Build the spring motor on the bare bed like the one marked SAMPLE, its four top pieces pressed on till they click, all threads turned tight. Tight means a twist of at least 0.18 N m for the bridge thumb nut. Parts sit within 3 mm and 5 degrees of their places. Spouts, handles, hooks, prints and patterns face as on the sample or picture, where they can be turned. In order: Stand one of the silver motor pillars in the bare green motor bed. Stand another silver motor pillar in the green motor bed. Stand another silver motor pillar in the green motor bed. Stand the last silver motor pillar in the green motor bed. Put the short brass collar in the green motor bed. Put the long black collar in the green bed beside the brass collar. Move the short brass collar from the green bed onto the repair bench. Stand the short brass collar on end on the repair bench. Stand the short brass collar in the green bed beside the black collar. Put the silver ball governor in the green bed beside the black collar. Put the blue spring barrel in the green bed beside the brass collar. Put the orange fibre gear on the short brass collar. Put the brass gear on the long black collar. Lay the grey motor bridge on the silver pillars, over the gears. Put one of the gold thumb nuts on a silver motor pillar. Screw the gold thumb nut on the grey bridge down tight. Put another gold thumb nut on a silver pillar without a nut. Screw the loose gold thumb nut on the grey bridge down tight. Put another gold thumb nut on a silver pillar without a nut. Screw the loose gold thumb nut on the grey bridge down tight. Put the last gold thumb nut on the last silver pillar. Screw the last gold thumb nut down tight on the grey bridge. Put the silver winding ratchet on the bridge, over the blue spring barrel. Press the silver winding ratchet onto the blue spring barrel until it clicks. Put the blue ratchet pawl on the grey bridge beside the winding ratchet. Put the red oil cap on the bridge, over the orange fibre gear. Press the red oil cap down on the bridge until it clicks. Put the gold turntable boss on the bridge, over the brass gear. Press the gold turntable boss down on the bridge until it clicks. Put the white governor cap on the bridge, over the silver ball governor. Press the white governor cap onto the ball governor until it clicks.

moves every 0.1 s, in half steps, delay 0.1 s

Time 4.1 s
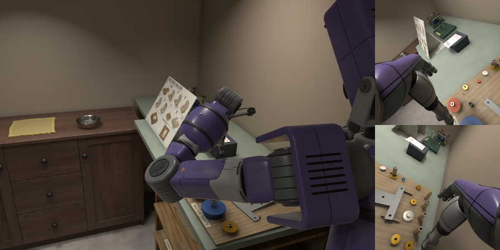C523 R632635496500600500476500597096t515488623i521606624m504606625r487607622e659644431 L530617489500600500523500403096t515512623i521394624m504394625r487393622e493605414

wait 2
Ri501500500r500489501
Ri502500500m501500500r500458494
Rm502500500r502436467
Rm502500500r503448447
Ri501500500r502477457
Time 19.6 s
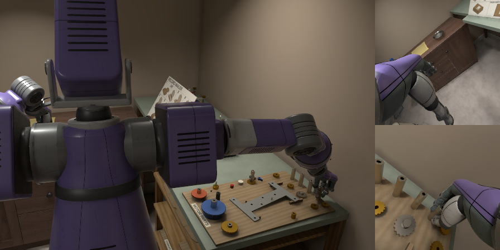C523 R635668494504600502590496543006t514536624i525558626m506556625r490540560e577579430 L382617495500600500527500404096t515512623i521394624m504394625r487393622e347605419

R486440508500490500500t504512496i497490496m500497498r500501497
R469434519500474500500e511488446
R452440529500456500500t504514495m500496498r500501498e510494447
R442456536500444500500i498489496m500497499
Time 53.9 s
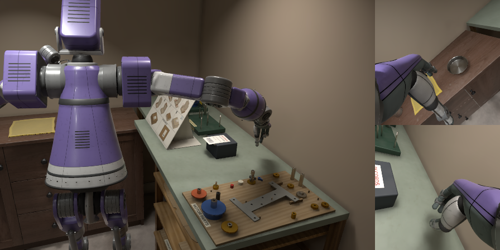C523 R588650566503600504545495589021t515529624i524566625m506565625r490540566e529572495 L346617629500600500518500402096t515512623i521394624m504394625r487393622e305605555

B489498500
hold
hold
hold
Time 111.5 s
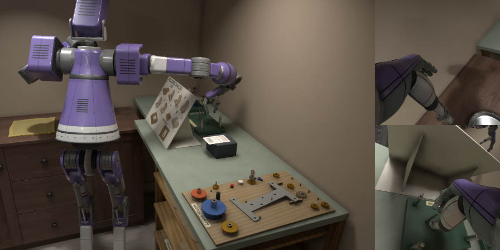C523 R541646651498600500401498515021t515529624i524565625m506565626r490540566e518577603 L348617721500600500500500400096t515512623i521394624m504394625r487393622e294605657

R542506442499562498500
R540506443502560499500
R542506442500560500500
R540508443500560500500
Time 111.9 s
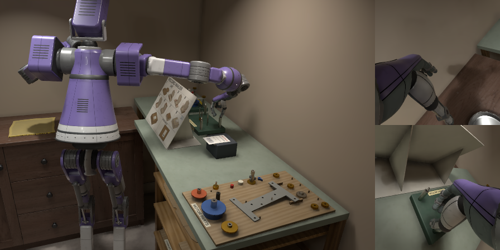C523 R549648641498600501414498551021t515529624i524565625m506565626r490540566e517579589 L348617721500600500500500400096t515512623i521394624m504394625r487393622e294605657

R541508444500560500500
R540506443502560499500
R542506442502560499500
R540506443502560499500
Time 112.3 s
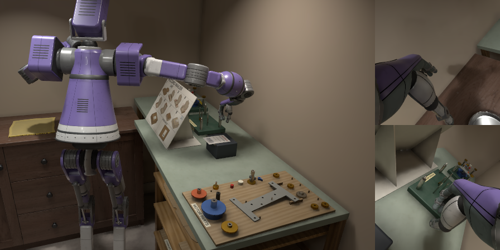C523 R558649628499600502448498585021t515529624i524565625m506565626r490540566e513579577 L348617721500600500500500400096t515512623i521394624m504394625r487393622e294605657

R541508444500560500500
R541506444500560500500
R538506446500556500500e474508457
R531506455500548500500e478512464
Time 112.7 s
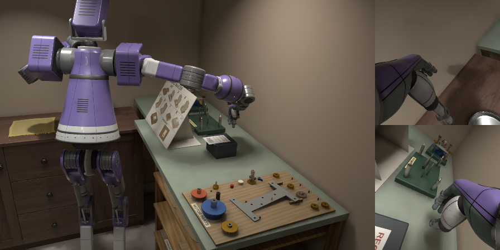C523 R567651616500600503488497599021t515529624i524565625m506565626r490540566e509579567 L348617721500600500500500400096t515512623i521394624m504394625r487393622e294605657

R524504466500536500500
R516502481499522498500
R507502489499510498500
hold
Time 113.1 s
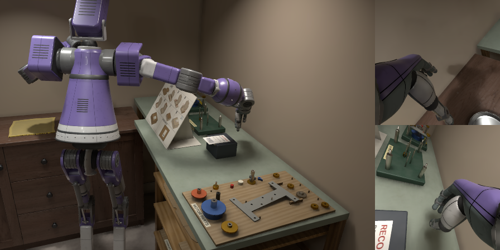C523 R572652609500600503515497599021t515529624i524565625m506565626r490540566e506581562 L348617721500600500500500400096t515512623i521394624m504394625r487393622e294605657

hold
R500500500500500500500
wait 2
B500500494
B500500482
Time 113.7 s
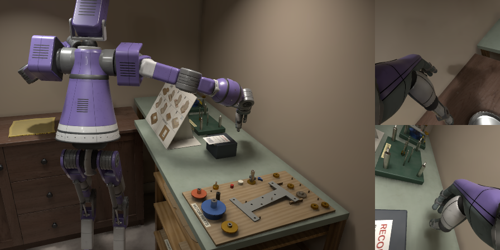C523 R572652608501600503517497598021t515529624i524565625m506565626r490540566e505581561 L348617721500600500500500400096t515512623i521394624m504394625r487393622e294605657

B500500468
B499500456
B499501445
B499501435
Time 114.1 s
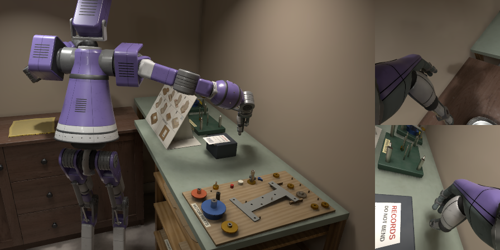C523 R572652594501600502525498597021t515529624i524565625m506565626r490540566e502581553 L358617724500600500493500400096t515512623i521394624m504394625r487393622e299605664

R500500500 B499501428
B499500423
B499500418
B499501417
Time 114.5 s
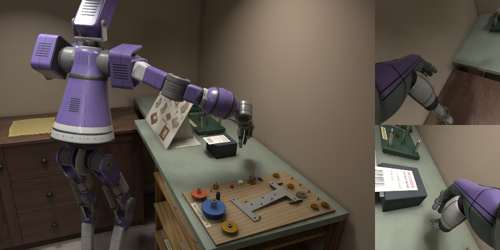C523 R569652563501600502541497591021t515529624i524565625m506565626r490540566e491581532 L379617728500600500476500403096t515512623i521394624m504394625r487393622e314605681

B499501421
B499501422
B499500429
B499500436
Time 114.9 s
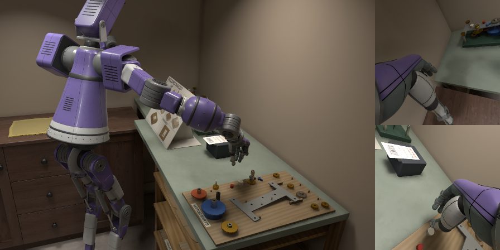C523 R554652519502600502563497578021t515529624i524565625m506565626r490540566e473581510 L412617726500600500452500412096t515512623i521394624m504394625r487393622e335605696

B499500447
B499501459
B500501471
B500500484
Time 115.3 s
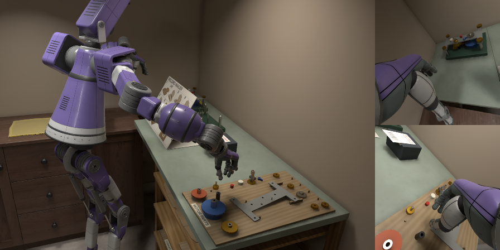C523 R540652494502600502574497567021t515529624i524565625m506565626r490540566e458581498 L433617721500600500439500421096t515512623i521394624m504394625r487393622e351605703

hold
hold
hold
hold
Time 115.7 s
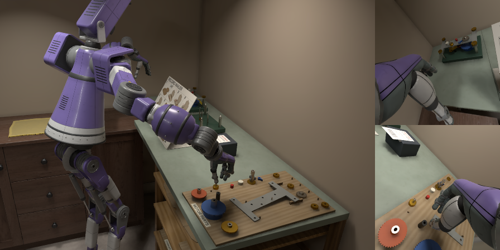C523 R537652489502600502576497565021t515529624i524565625m506565626r490540566e455581496 L436617720500600500436500423096t515512623i521394624m504394625r487393622e354605704

hold
hold
hold
R499502498500508500500
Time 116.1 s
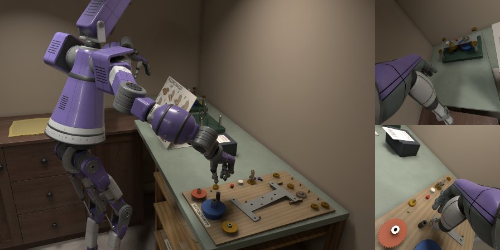C523 R537652490502600502576497565021t515529624i524565625m506565626r490540566e455581496 L436617720500600500436500423096t515512623i521394624m504394625r487393622e354605704

R499504498502518499500
R496516498502524499500
R496528498501526497500
R498534497
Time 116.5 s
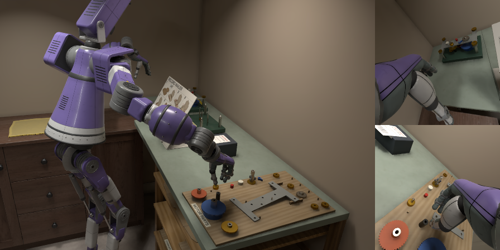C523 R536654489503600502583497555021t515529624i524565625m506565626r490540566e453580495 L436617720500600500436500423096t515512623i521394624m504394625r487393622e354605704

R499534498502506499500
R502522499
R501510502500500500500
hold
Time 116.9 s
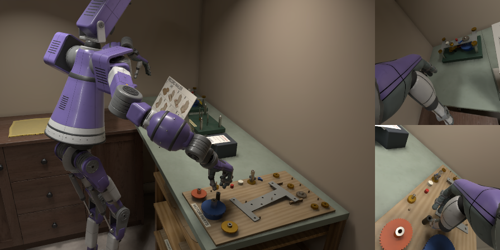C523 R536660489503600503586496550021t515529624i524565625m506565626r490540566e452584496 L436617720500600500436500423096t515512623i521394624m504394625r487393622e354605704

hold
R499518498
R499536498
R500544500
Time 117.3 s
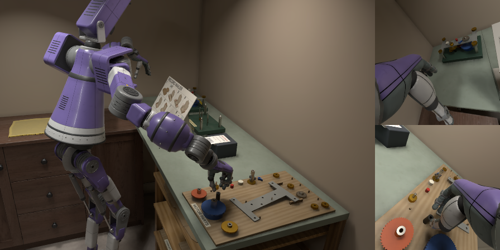C523 R536662489503600502586496551021t515529624i524565625m506565626r490540566e452584496 L436617720500600500436500423096t515512623i521394624m504394625r487393622e354605704

R500538500
R500524500
hold
hold
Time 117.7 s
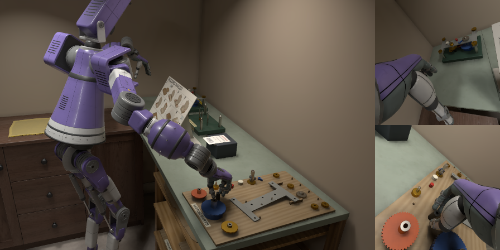C523 R536669489503600502586496551021t515529624i524565625m506565626r490540566e454590497 L436617720500600500436500423096t515512623i521394624m504394625r487393622e354605704

R500500500t500503500i500498500m500496500
Rt500505500i500495500m500494500
Rt500505500m500494500
Rt500505500i500495500m500494499
Rt500505500i500495500m500494499
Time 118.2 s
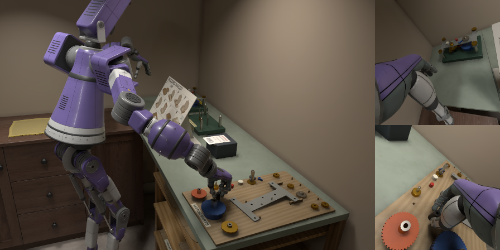C523 R536669489503600502586496551012t515533624i524561625m506560626r490540566e454590497 L436617720500600500436500423096t515512623i521394624m504394625r487393622e354605704

Rt500501500i500499500m500499500
Rt500505498i499498499m500498499
Rt501509497i499497498m500497498r500500498
Rt501512496i499495498m500495497r500500497
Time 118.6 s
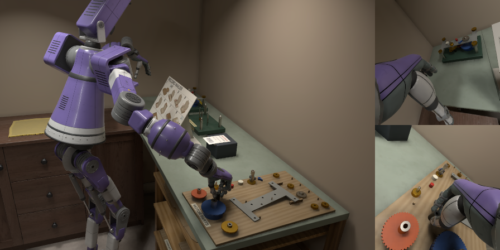C523 R536668489503600502586496551010t515534625i524559626m506558626r490540566e454590497 L436617720500600500436500423096t515512623i521394624m504394625r487393622e354605704

hold
Ri499494498m499495498r500500497
Rr500500497
hold
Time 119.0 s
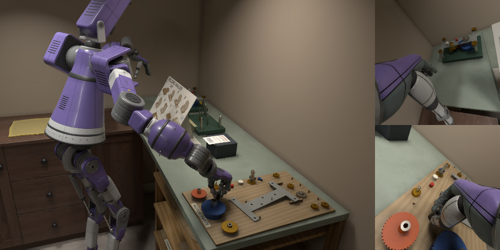C523 R536669489503600502586496551007t515536624i524559625m506557625r490540562e454590497 L436617720500600500436500423096t515512623i521394624m504394625r487393622e354605704

R500496500m500495498r500500497
R501476502
R501454509
R504440537500490500500t500510497r500501498e494446490
